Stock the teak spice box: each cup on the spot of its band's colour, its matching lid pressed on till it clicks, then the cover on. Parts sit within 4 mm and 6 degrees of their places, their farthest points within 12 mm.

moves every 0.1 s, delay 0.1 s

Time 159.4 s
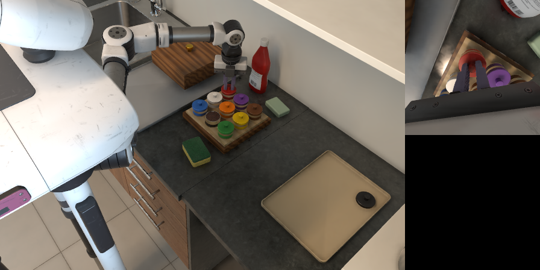C548 R526719509501600501599499490014e440655483

R500502500
R500498500
R500497500
hold
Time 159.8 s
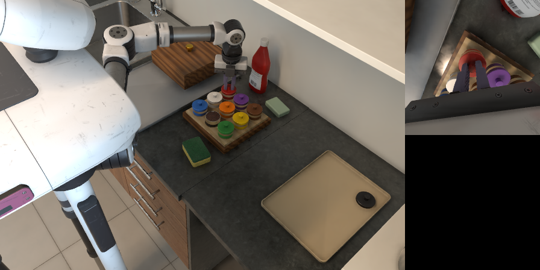C548 R526719509500600500599500490014e440655483

hold
hold
R500502500
R500504500500500500520
hold
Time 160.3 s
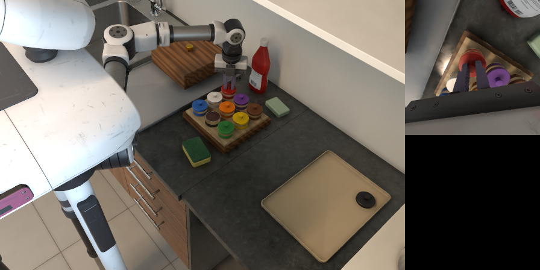C548 R526719509500600500599500490014e440655483

hold
hold
R500501500
hold
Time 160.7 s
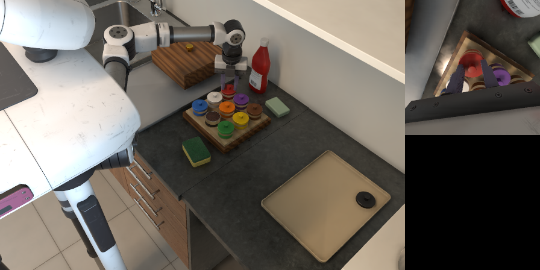C548 R526719509500600500599500490034e440655483

R500500500
R500494500
R500485500
R502474497
R507468493
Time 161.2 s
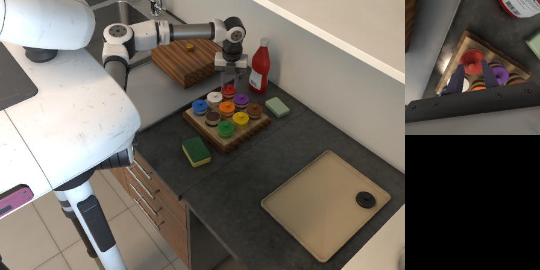C548 R526714508500600500599500490034e440652483

R517474481500502500500
R527485471501503500500
R535497462501503500500
R538502458501503500500
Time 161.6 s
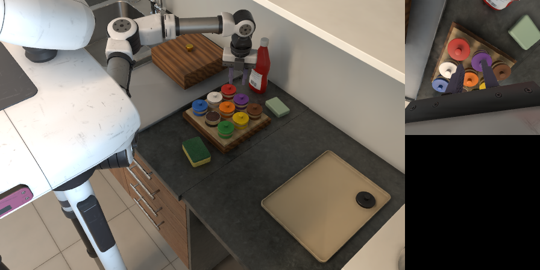C548 R536706498500600501599500487034e448648482

R539505456501503500500
R539505456501503499500
R540505456501503499500
R540506456501503500500
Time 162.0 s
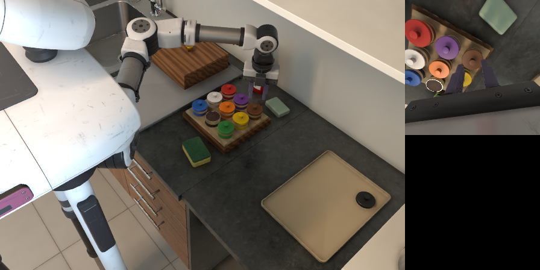C548 R553708480501600502598500483034e463648481

R540506456501503500500
R539507457501503499500
R539507457501503499500
R539507457501503499500
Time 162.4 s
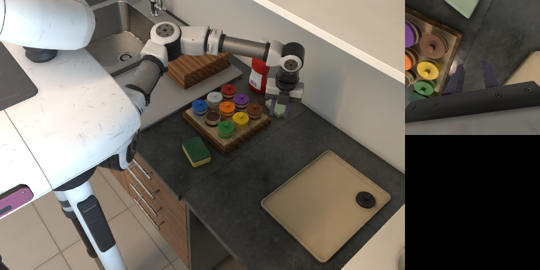C548 R569711463501600504598500479034e480649476

R540508456501503500500
R539508457501503500500
R539509457501503499500
R539509457501503499500
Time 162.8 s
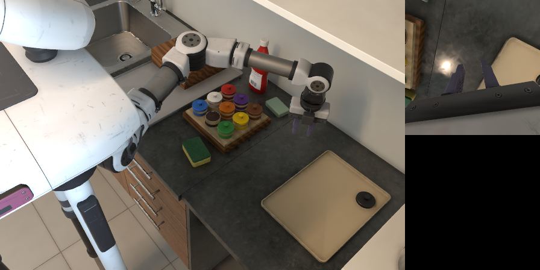C548 R586714445501600505597500474034e499651466

R539509456501503499500
R539510456501503499500
R539510457501503499500
R539511457501503499500
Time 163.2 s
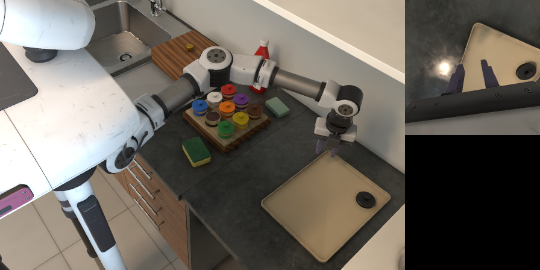C548 R602718428502600507596500470034e516655451

R539511457501503499500
R538512457501503499500
R538512458501503499500
R536512461501503499500
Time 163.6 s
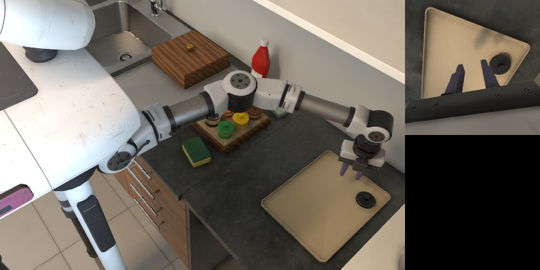C548 R618723411503600508594500467034e530660429

R528510469501502499500
R519507480501501499500
R510503491
hold
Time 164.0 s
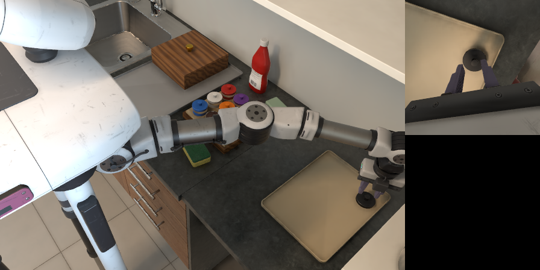C548 R627726401503600509594500465034e536664410

hold
R500500500
R500501500
R500504501
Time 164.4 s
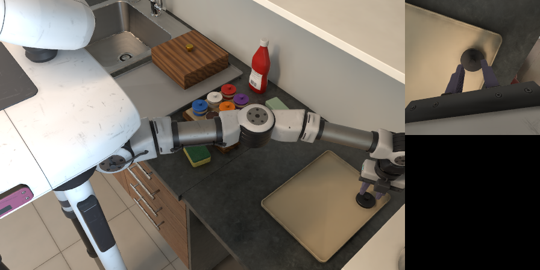C548 R627726401504600509594500465034e536664410

R500507502
R500511501
R500513501
R500511500
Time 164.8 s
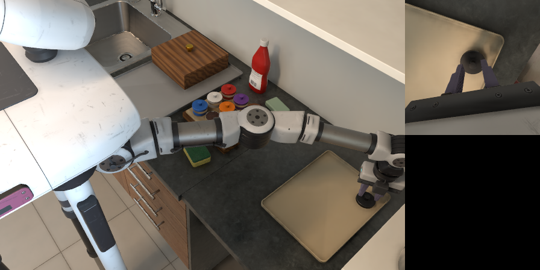C548 R627730402504600509594500465034e536666410

R500507500500500500466
hold
R500502500
hold
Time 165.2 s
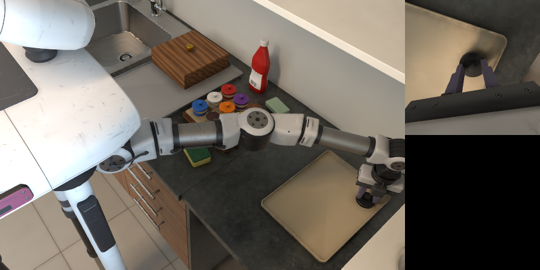C548 R627732402504600509594500465034e536667410

hold
hold
hold
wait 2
R499495501
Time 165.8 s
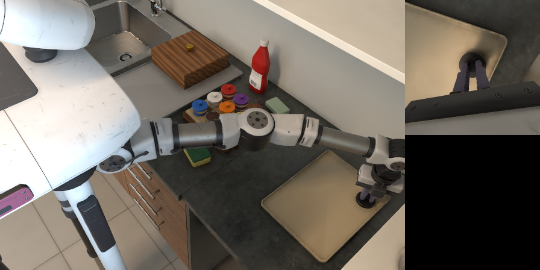C548 R627732402504600509594500465014e536667410

R496489503
R488483508
R479480514
R467481522
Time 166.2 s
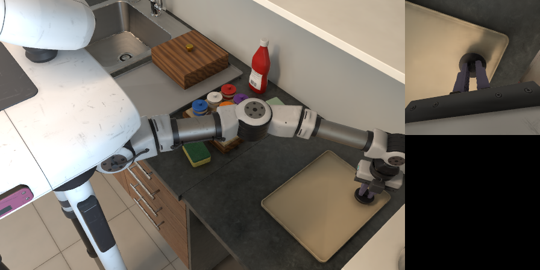C548 R623726404504599509594500465014e533662421

R458483528
R453486531
R452487531
R452488531500500501500
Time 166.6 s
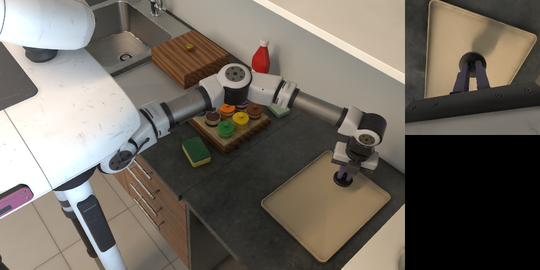C548 R604720416504599509594499465014e520655446

R452489532
R451490532
R451490532
R452490531
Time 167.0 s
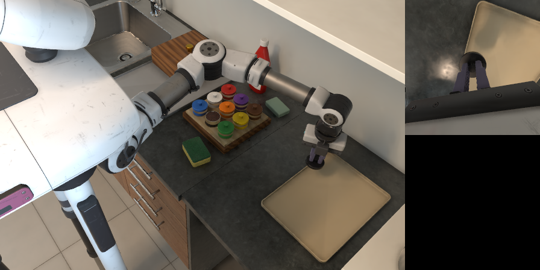C548 R584716428504599509593499464014e502649463

R452491532
R451491532
R451492532
R451492532
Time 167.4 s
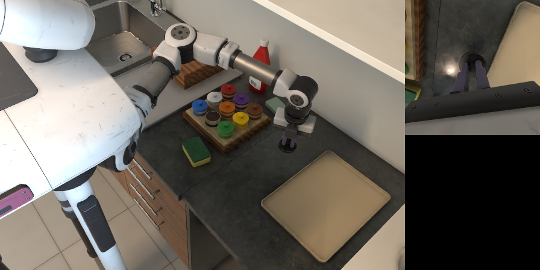C548 R564712441504600509594499465014e482645475

R452493532
R452493532
R451494532
R451495532
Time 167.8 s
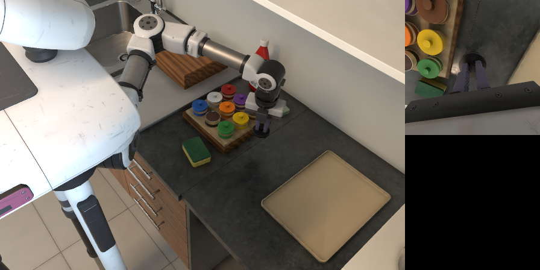C548 R544710453504600509593499465014e459643481

R451497532
R452500532
R452503531
R456507529
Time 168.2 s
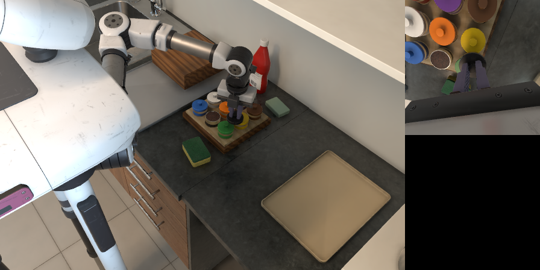C548 R524709466504600509594499465014e435644481

R461510525
R472510518
R482508512
R492504506
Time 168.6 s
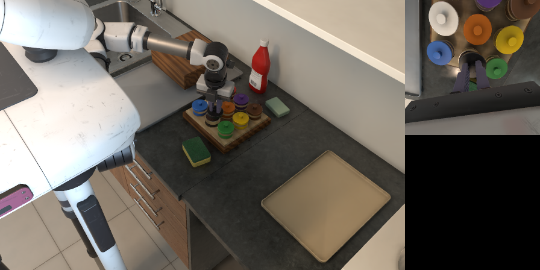C548 R512713473504600509594500465014e421646478

hold
R500500500
hold
R500501500
R501504499
R501508499
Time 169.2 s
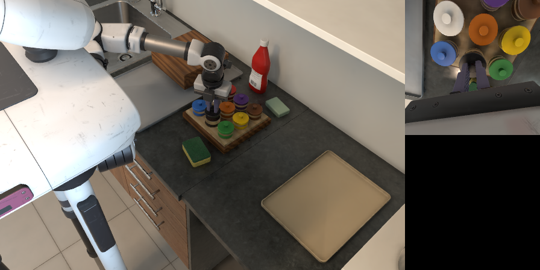C548 R511714474504600509594500465014e420647478

R501509499
R500509500
R500507500
R500507500
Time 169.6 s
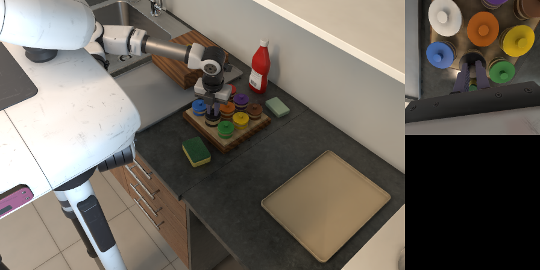C548 R511717474503600509594500465014e421648479

R500507500
R500511500
R501511500
R500513501
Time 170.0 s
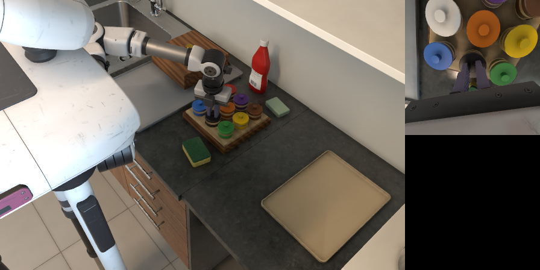C548 R511719474504599510594500465014e421649479

R500516501
R500517501
R500518501
R500516501
R500511501
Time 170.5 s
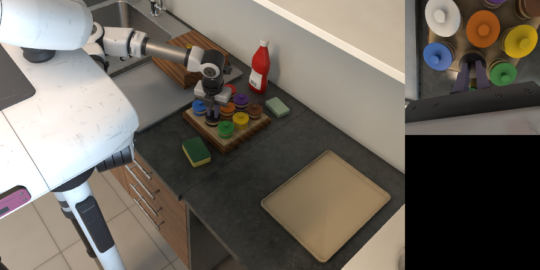C548 R511719474504599510593499464014e421649479

R500506500
R500500500
R500496500
hold
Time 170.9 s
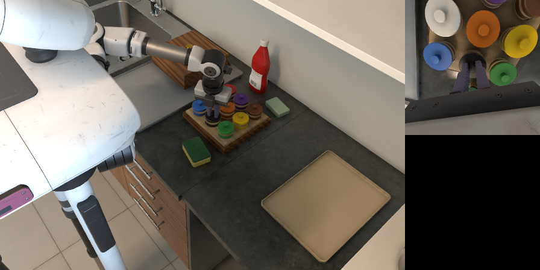C548 R511719474503600509594500465014e421649479

R500496500
hold
hold
hold
R500502500
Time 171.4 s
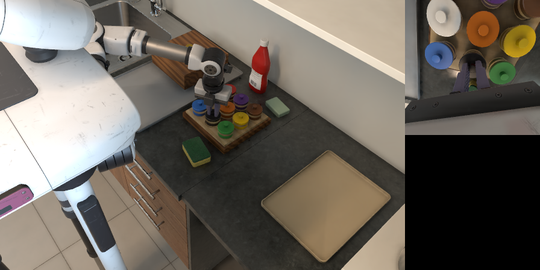C548 R511718474503600509594500465014e421648479

R500504500500500500520
R500504500
hold
hold
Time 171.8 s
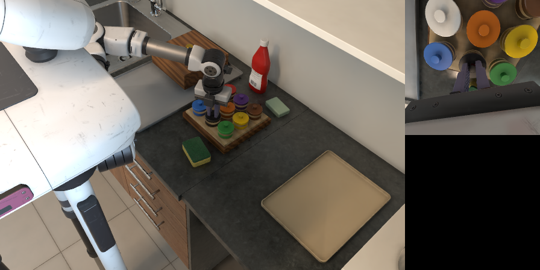C548 R511719474503600509594500465014e421649479

hold
hold
hold
hold
hold
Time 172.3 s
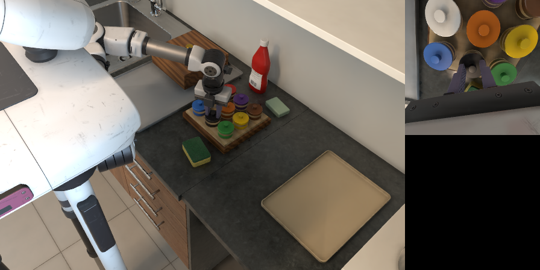C548 R511719474503600509594500465034e421649479

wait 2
R499495502
R498490506500499500500
R496483517500498500500
R493481529499497500518
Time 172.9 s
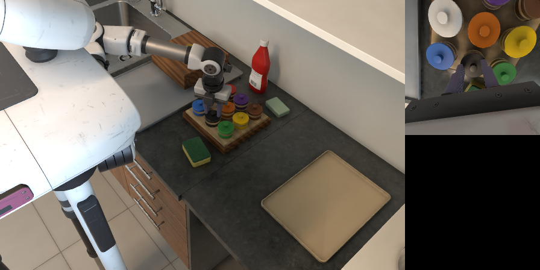C548 R511716475503600509594500465034e419647478

R490482542499496500500
R488487550498494501500
R487490555498494501500
R487493556498494501500
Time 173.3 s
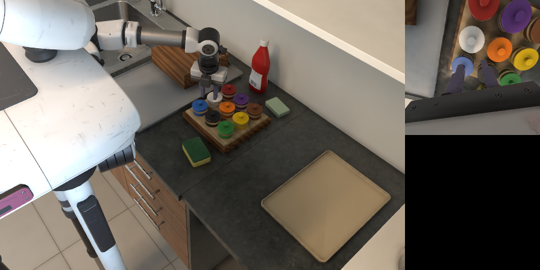C548 R506709493502600507596500472034e416646477

R487495557499494500500
R487496557499494500500
R486496557499494500500
R487497557499493501500
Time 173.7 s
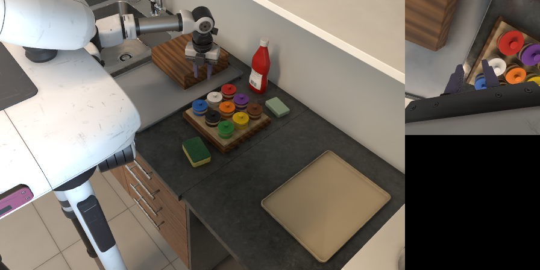C548 R500707516501600504598499480051e418648478

R487498557499493501500
R488499557499494500500
R487501557499494500500
R487502556499494500500
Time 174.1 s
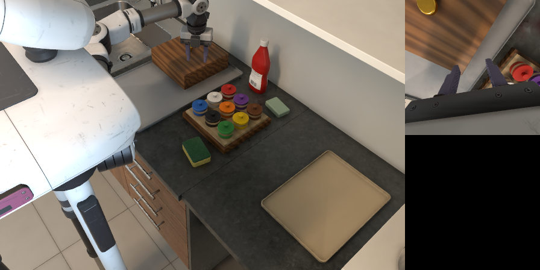C548 R494706540501600502599500489052e427651481

R489503553499494500500
R490504548499495500500
R493504536500496500500
R495504524501497501500
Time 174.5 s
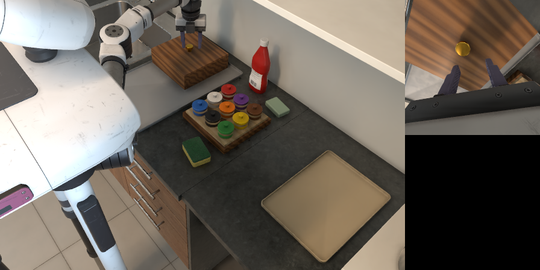C548 R489708560501600499600499497052e444655484

R498501512
hold
R501500501500500500500
hold
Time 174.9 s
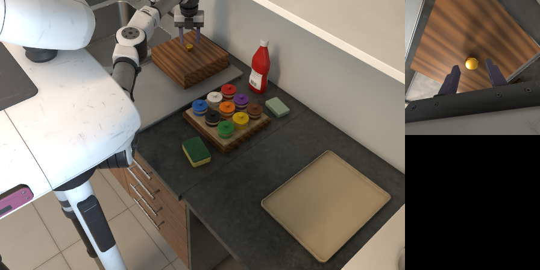C548 R488708565500600500600500499052e449656484

hold
R499504500
R497508499
R497515499
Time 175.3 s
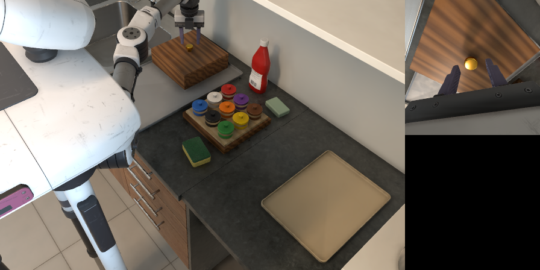C548 R488709565500600500600500499052e449656484

R499518500
R499515500
R500508500500500500460
R500504500500500500460
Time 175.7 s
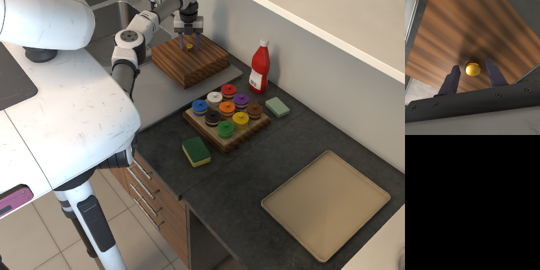C548 R487715564500600500600500499052e447659484

R500502500500500500460
R500501500500500500460
R500500500500500500466
hold
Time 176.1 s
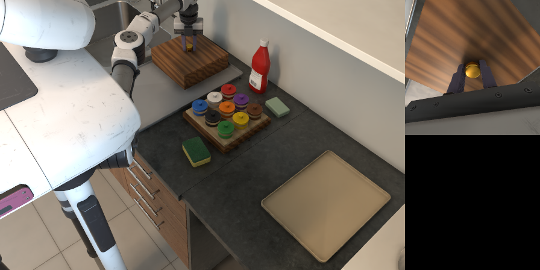C548 R487716564500600500600500499029e447659484

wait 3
R500494499
R501488497
R503476488
R506469478
R508464465
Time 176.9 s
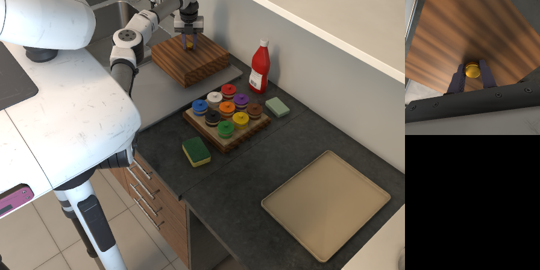C548 R488710561500600500600500499029e442655484

R510466456
R513469450
R515471449
R516474448
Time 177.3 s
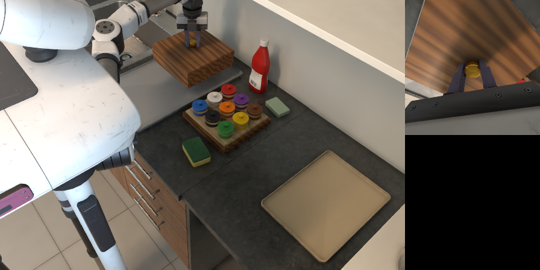C548 R493698544500600500600500499029e429646480

R518478448500500500500
R520484447
R523490446
R525496446
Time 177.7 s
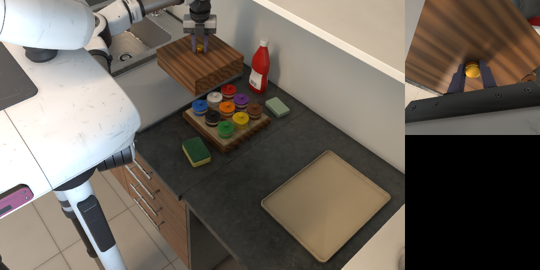C548 R501691523500600500600500499029e424641477

R528499447
R530501448
R531502449
R530504452
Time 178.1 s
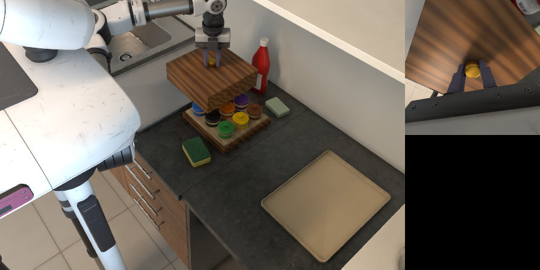C548 R513691501500600500600500500029e427638478

R527504457
R520504468
R513502479
R506501490
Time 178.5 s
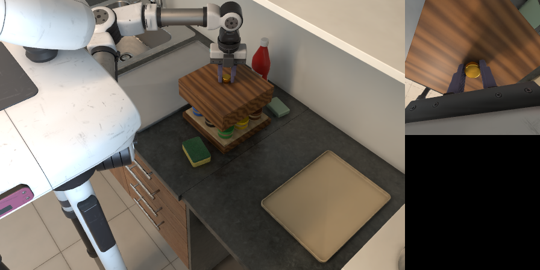C548 R523693486500600500600500499029e434638479

R502499496500500500500
hold
hold
hold
R500503501
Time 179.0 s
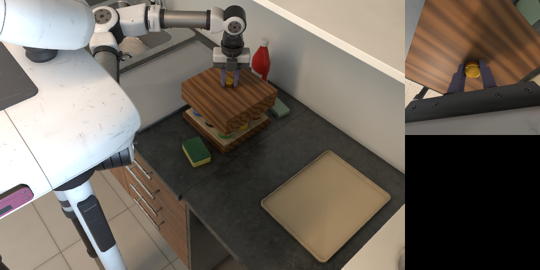C548 R524694484500600500600500499029e434638479

R500508501499500500500
R501517501
R500524501
R500527501
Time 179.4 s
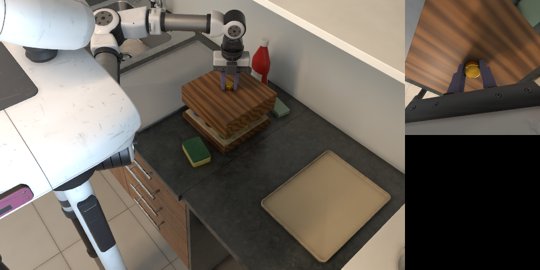C548 R524701485500600499600500499029e434641480

R500525500e501510503
R500519500e501506502
R500513499e501504501
R500508500e500504501
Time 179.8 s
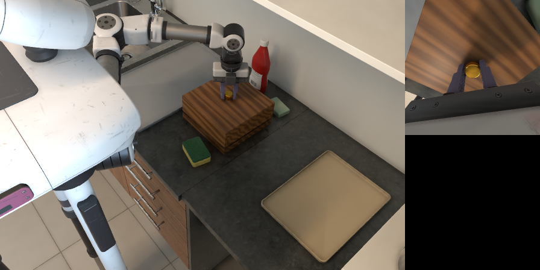C548 R524710485500600499600500499029e435645481

R500505500e500504501
hold
hold
R500501500500499501523
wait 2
